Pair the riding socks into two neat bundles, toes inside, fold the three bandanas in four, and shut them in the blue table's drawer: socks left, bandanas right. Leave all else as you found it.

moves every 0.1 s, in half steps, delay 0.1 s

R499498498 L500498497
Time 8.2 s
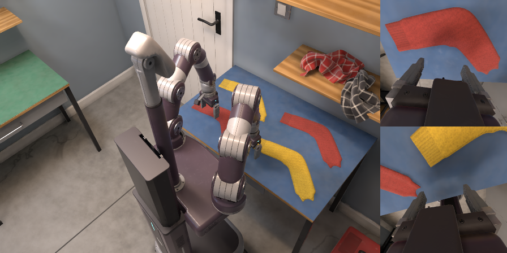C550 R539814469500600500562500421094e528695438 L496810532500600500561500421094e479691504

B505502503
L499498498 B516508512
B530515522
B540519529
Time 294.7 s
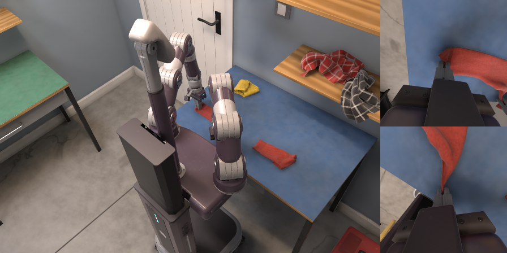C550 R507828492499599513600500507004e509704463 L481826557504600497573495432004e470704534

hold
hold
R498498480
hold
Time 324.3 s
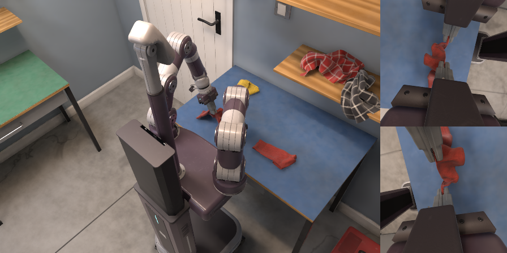C550 R515814510474593526571501571004e521708450 L501804525526593474429500430003e470689512

L499490498
R501486497
hold
hold
hold
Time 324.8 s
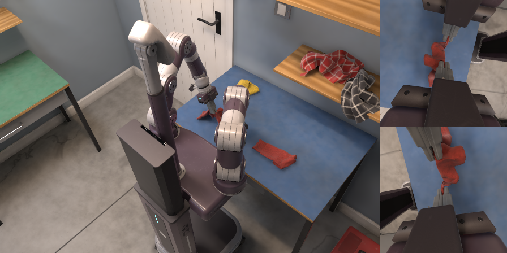C550 R515813510474593525571501571004e521708450 L501804525526593473429500430003e469689512

hold
L499490498
R502484496 L497486499
L497486499
R501482495 L497486499
L497484499
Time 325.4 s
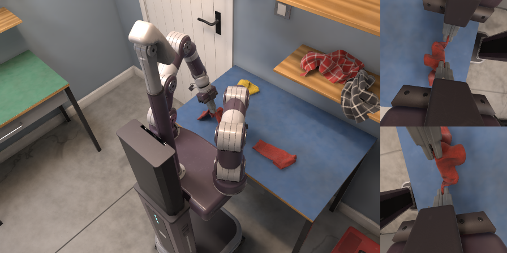C550 R515813510474593525571501571004e521707449 L501803525526593473429500430003e469688511

R501482497 L497484499
L497486499
hold
hold
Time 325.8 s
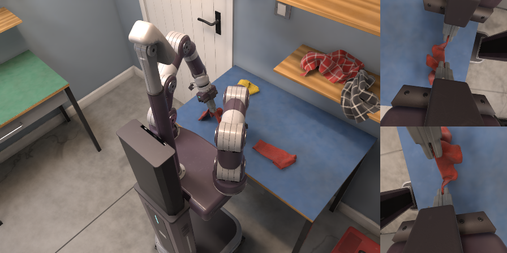C550 R515813510473593525571501571004e521707449 L501802525526593473429500430003e469687511

hold
R502484496 L497486499
R502482496 L497484499
R501480495 L496482500
R501478495 L496480500
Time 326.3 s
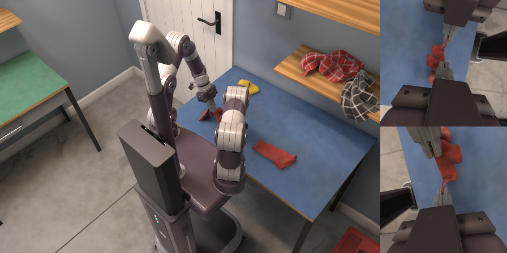C550 R515812510474593525571501571004e521707449 L501801525526593473429500430003e468687510

R502478496 L497480502
R502478496 L497480502
hold
hold
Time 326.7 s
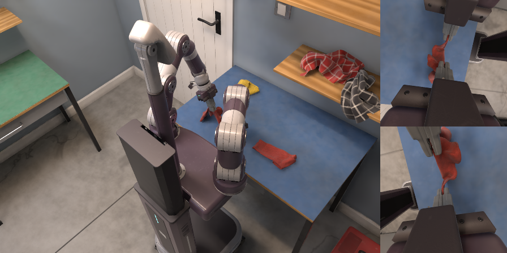C550 R515812510474593525571501571005e521706449 L501800526526593473429500430003e468686510

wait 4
R504478495 L497482502
R503476494 L497478502
R503476494 L497478502
R502476496 L497476502
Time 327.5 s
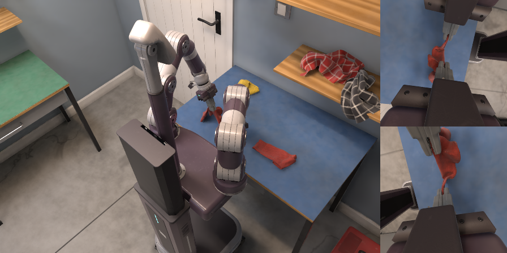C550 R515811510474593525571501571005e521706448 L501799526526593473429500430003e467686509

R504476495 L497476502
R503476494 L495476503
hold
hold
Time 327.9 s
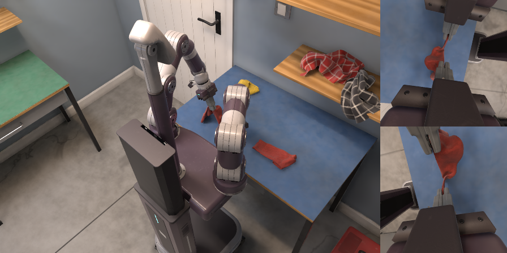C550 R515810510473593525571501571005e521705448 L501798526526593473429499430002e467685509

L497482502
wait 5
R504476495 L495480503
R503474494 L495476503
R503472494 L496474505
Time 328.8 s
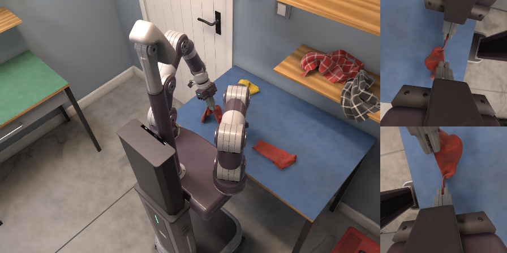C550 R515810510473593525571501571004e521705447 L500797526526593473429499430002e466685508

R503472494 L496474505
R503474494 L496474505
R503474494 L495472503
hold
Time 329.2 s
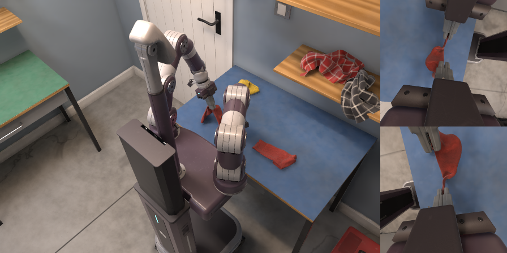C550 R515808509473593526571501571004e521704447 L500796526526593473429499430002e466684508

hold
L496480505
hold
hold
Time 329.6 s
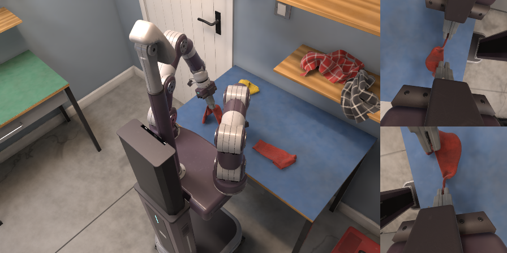C550 R515808509473593526571501571004e521704446 L500796526526593473429499430002e466684508

hold
hold
hold
R506476494 L496476505
R505472493 L496474505
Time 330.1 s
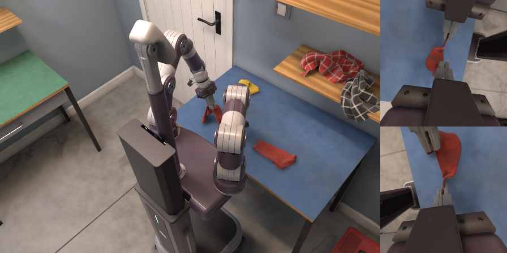C550 R516808510473593526571501571004e521704446 L500795526526593472429499430002e466684508

R505470493 L494472506
R505470493 L494472506
R505470493 L495472503
R505472493 L496472505
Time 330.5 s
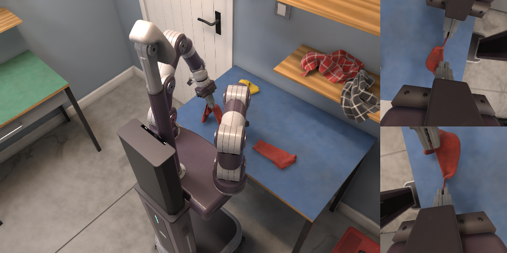C550 R516806509473593526571501571004e521703445 L500794526526592472429499430002e465683507

hold
hold
hold
hold
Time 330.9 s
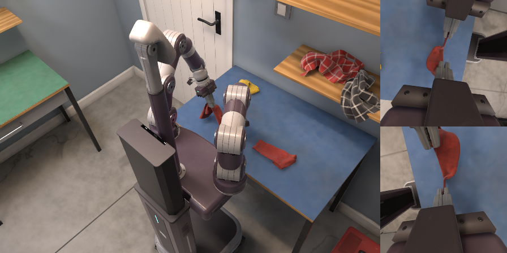C550 R516806509473593526571501571004e521703445 L500794526526592472429499430002e465683507

hold
hold
R505476493
R505474493 L493474504
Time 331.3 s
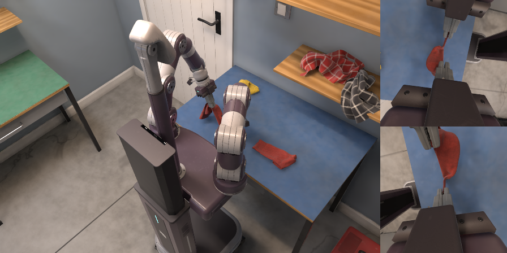C550 R516806509473593526571501571004e521703445 L500794526526592472429499430002e465683507

R505470493 L493472504
R505470493 L494470506
R507470492 L494470506
R507470492 L494470506
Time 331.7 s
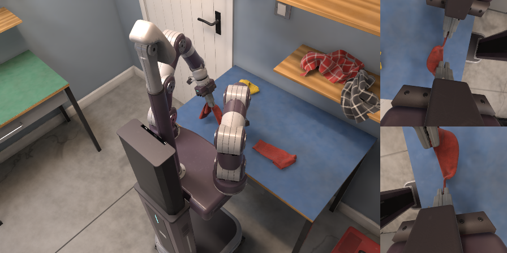C550 R516805509473593526571501571004e521702445 L500792526526592472429499430002e464682506

R507468492 L494470506
hold
hold
hold
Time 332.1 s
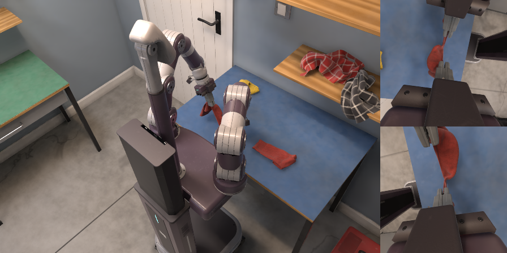C550 R516804509472592526571501571004e521702444 L499791526527592472429499430002e464682505

hold
hold
hold
hold
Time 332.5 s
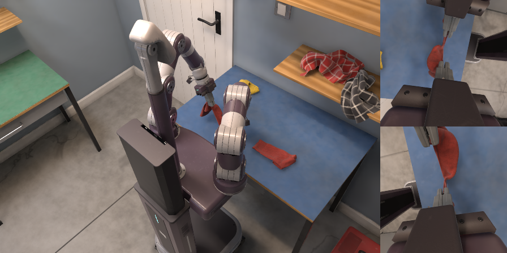C550 R516804509472592526571501571004e521702444 L500791526526592472429499430002e464682505

R507472492 L494474506
R507470492 L494472506
R507470492 L494470506
R507468492 L494470506504500500490
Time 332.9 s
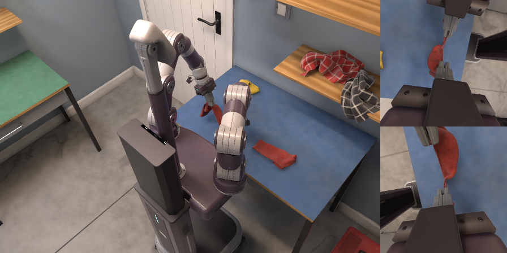C550 R516804509472592526571501571004e521702444 L499790526527592472429499430002e463682505

R506468490 L494470506
R506468490 L494470506
hold
R508470491
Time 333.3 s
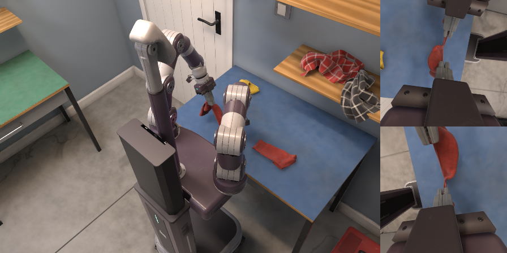C550 R516803509472592526571501571004e521701444 L499790527527592472429499430002e463681504

hold
hold
hold
hold
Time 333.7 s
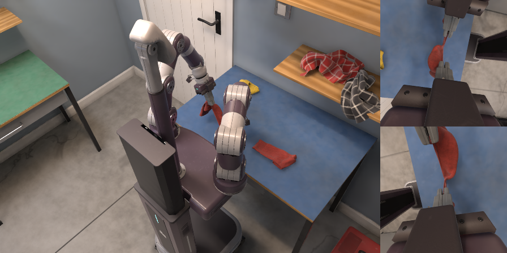C550 R516803509472592526571501571004e521701444 L499790527527592472429499430002e463681504

hold
hold
R507470492 L494472506
L492470507
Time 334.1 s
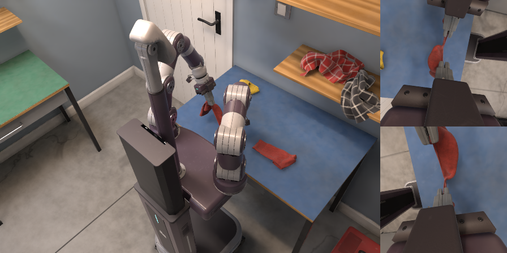C550 R516803509472592526571501571004e521701444 L499790526527592472429499430002e463681504

R508468491 L492468507
L493468508
L495468507
R507468492 L492466507
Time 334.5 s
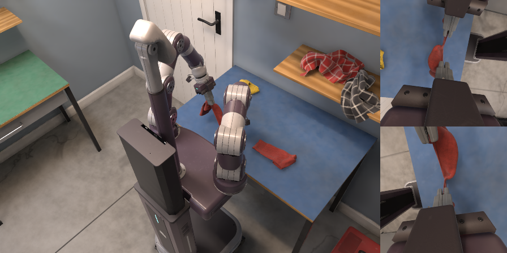C550 R516803509472592526571501571004e521701443 L499789527527592472429499430002e463681504

hold
hold
hold
hold
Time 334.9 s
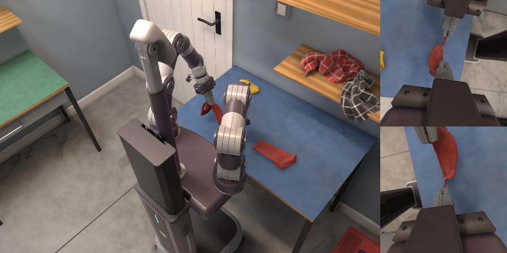C550 R516803509472592526571501571004e521701443 L499789527527592472429499430002e463681504

hold
hold
hold
hold
hold
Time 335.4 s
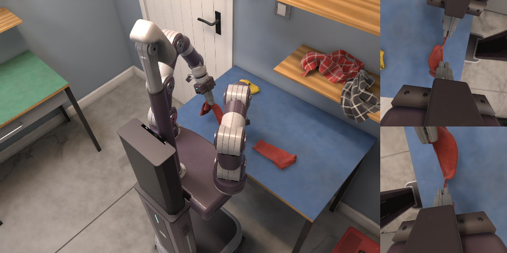C550 R516803509472592526571501571004e521701443 L499789527527592472429499430002e463681504

hold
R507476492 L497478506
R505484493 L496490505
R505488493 L496494505
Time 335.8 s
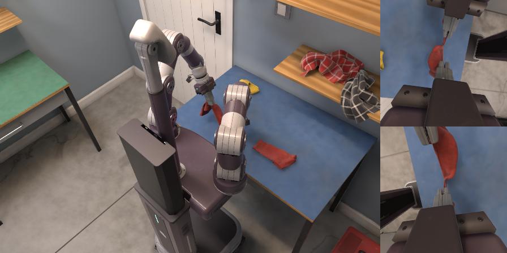C550 R516804509472592526571501571004e521702444 L499790526527592472429499430002e463682505

R503492494 L498498504
R502498496 L499504503504500502500
R502502496 L500508500
R502504496 L502510499
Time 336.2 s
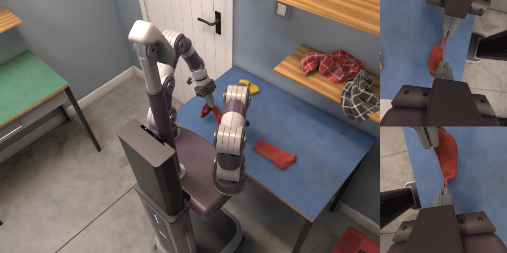C550 R516806509472592527571501571004e521703446 L500794526526593473429499430002e465683507

R501506497 L502512499
R499510498 L501514497
R499512498 L502516496
R498514497 L502518496
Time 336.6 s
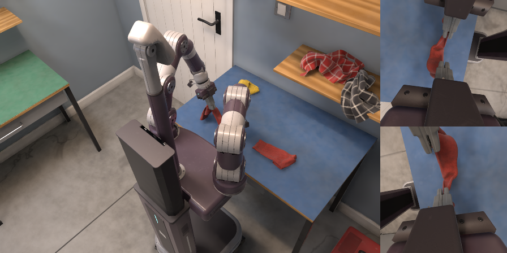C550 R516809510473592527571501571004e522705447 L500798526526593473429500430002e467686510

R498514497 L502518496
R498508497 L500510496
hold
hold
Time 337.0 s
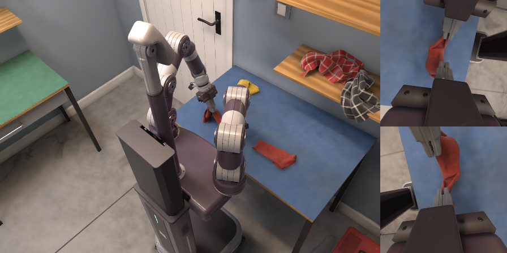C550 R515811510473592526571501571004e522707448 L501801526526593473429500430002e468688511

hold
hold
hold
R499496498 L502494499
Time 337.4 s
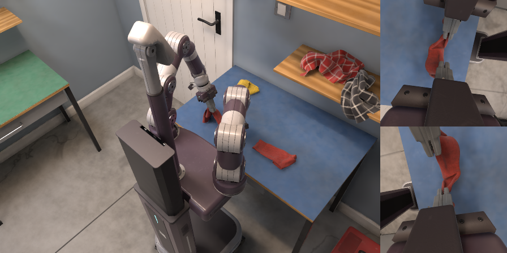C550 R515811510473593526571501571004e522707448 L501801526526593473429500430002e468688511

R499494498
hold
hold
hold
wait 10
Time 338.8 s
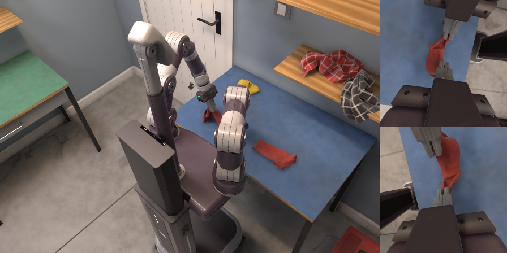C550 R515811510473593526571501571004e522706448 L501801526526593473429500430002e468688511

R502498499500502500500
R503502501499506498500 L502502503
R505506504496512498500 L505510509
R507512508495520496500 L505516513
R509516508494526494500 L508520518502498499500
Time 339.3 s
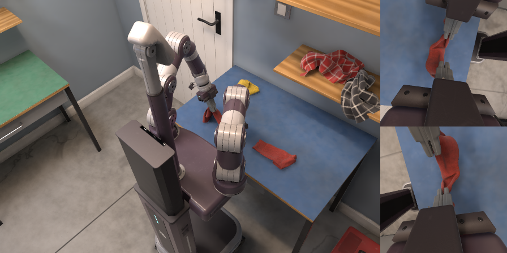C550 R516812511476593526575501566004e521707450 L502803527526593473429500430002e470690514

R509516508493528492500 L511520519
R509514508492528493500 L510520517
R509514508493528495500 L508522518
R508514509494528494500 L508522518500498500500
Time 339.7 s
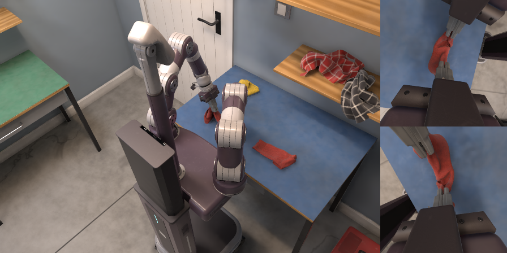C550 R518816513485596525587501549004e520707455 L504808532526593474429500429002e472694518

R508514509494528494500 L511522519501496502500
R509514508493530495500 L511520519503492501500
R509512508492530498500 L508520518504486502500
R508510509490530499500 L508522521505482504500
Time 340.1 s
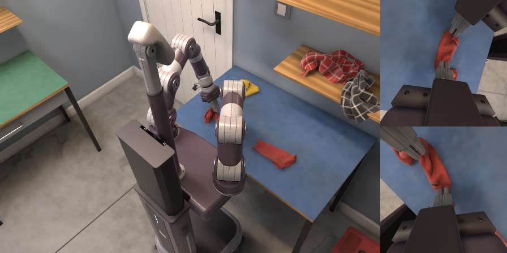C550 R520819516494597522596500529004e519709461 L506813537527593475433500426002e474699522

R508510509492530498500 L509522520506480506500
R508512509492532498500 L510520522506480506500
R508512509493532500500 L508520521506480506500
R506510510493530500500 L508520521506480506500
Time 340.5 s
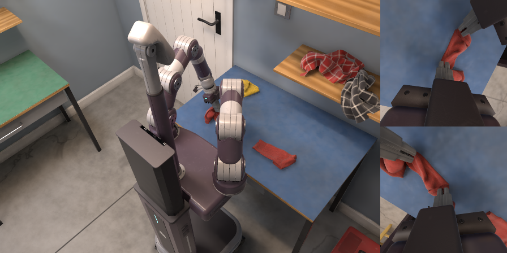C550 R522822518499599515600500506004e519712466 L508818542526595482444500417002e477703524

R505508509493528500500 L508518518506482506500
R505506509493524500500 L507516517505484504500
R503506505495518499500 L505510513504486502500
R502504503497512499500 L503506510504490502500
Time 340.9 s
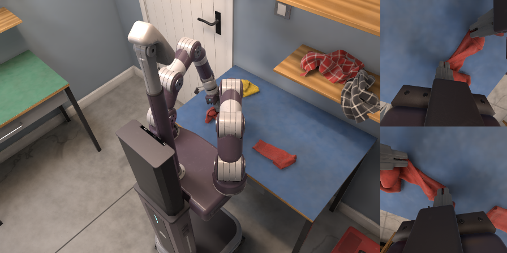C550 R523824521501600510599500487004e518715469 L509823546524596488455500411002e479705526

R500500500500506500500
hold
L500498500500500500500
R502500499
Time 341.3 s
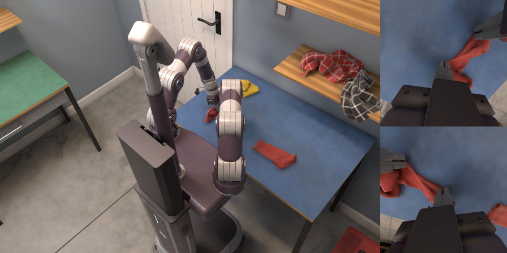C550 R523825521502600509598500483004e518716469 L510823547523597489458500409002e480706526

hold
hold
R513500499
R530500499
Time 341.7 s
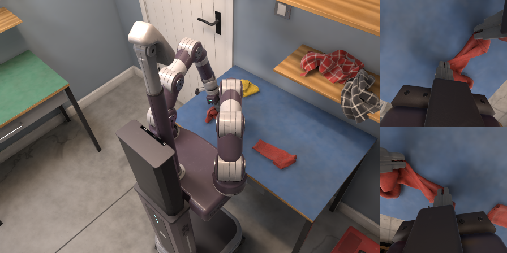C550 R523825521502600509598500483004e519716469 L510824547523597489458500409002e480706526

R538500499
R538500499498502501515
R525498499499502498512
R509498499499500498511
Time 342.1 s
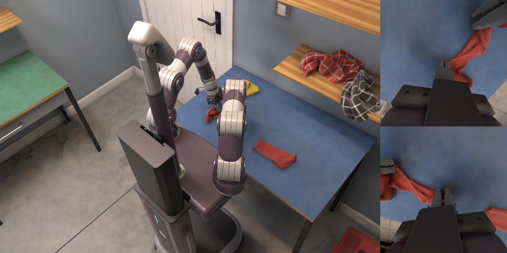C550 R531825521501600508598501482018e523717470 L510824547523597489458500409002e480706526

R499494498500496500500
R498490497500492500500
R494476490497484499500
R488462484497474499500
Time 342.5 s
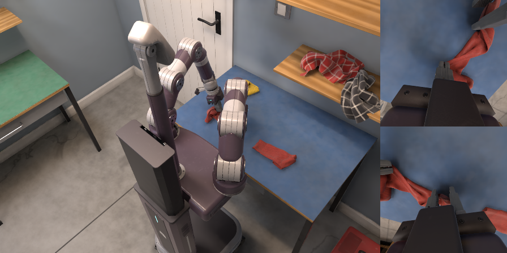C550 R531824521501600508599500487030e523715469 L510824547523597489458500409002e480706526

R483460480497470499500
R479466475496470500490
R473480477497470502490
R469494479498470501490
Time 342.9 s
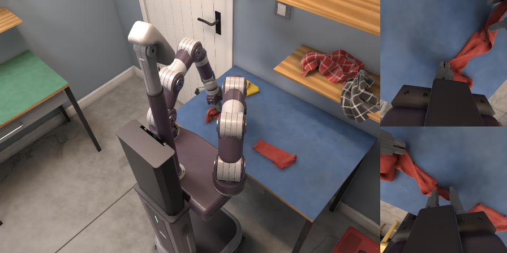C550 R527816517500600505600500509020e521709465 L510823547523597489458500409002e480706526

R462502478500470500500
R455506478500470500493
R450508481498470501500
R449508483498470501497
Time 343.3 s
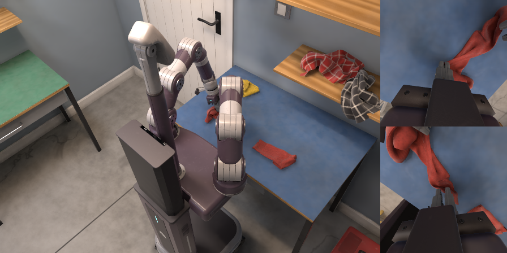C550 R518817512499600505595500531011e516708464 L510823547523597489458500409002e480706526

R454510488500470500500
R457514490501472502495
R465516495501476502500
R475518501500480500500
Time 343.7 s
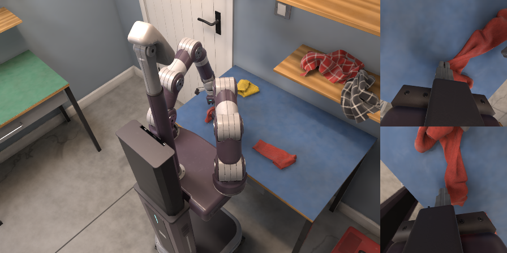C550 R508820510498600504586500551000e511709464 L510823547523597489458500409002e480706526

R481524504
R487530505
R491526505501500502500
R495516503
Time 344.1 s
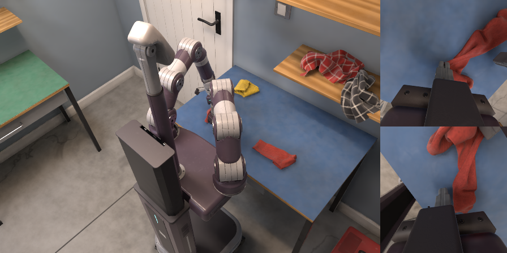C550 R505826512498600504582500557000e509714467 L510823547523597489458500409002e480706526

R497508499
hold
hold
hold
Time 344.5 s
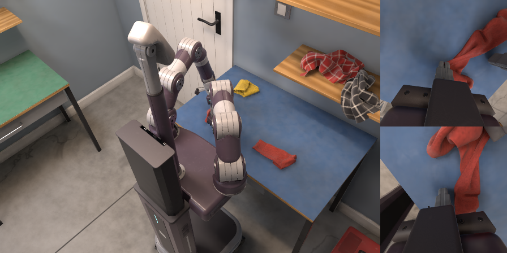C550 R504828512497600504582500557000e509715468 L510823547523597489458500409002e480706526

R501500497
R501502497
R499504498
R499506498
R499506498
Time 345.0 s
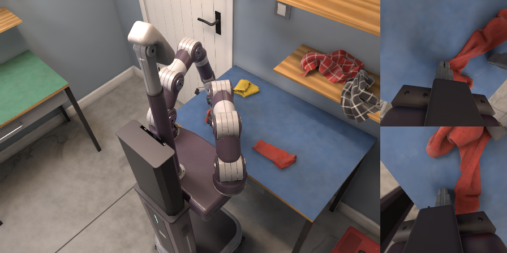C550 R504829512497600504582500557000e509716468 L510823547523597489458500409002e480706526

R499506498
R499504498
R499506498
hold
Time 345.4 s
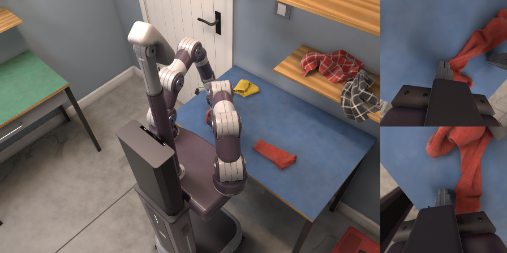C550 R504829512497600504582500557000e509716468 L510823547523597489458500409002e480706526

hold
R499504498
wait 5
R502504499
R503504501
R504504502
R506504506
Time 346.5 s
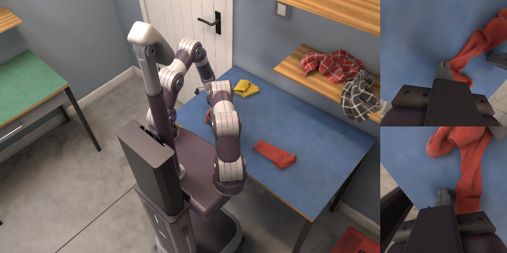C550 R504829512497600503582500557000e509716469 L510823547524597489458500409002e480706526

R507504508
R508504507
R508504507
R507504505
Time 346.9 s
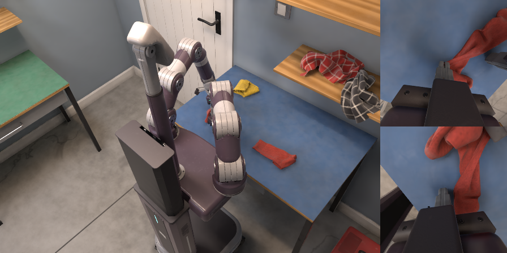C550 R505829513497600503582501557000e510717469 L510823547524597489458500409002e480706526

R507504505
R508504507
R508504507
R508504507
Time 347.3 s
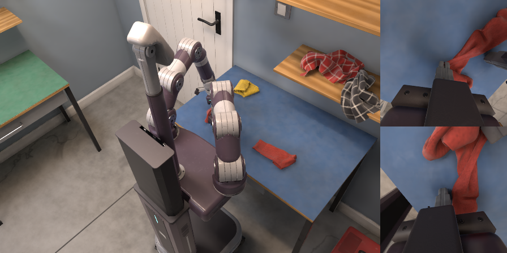C550 R506829514497600503582501557000e510717470 L509823547524597489458500409002e480706526

R508506507
R508504507
R508504507
R508504507
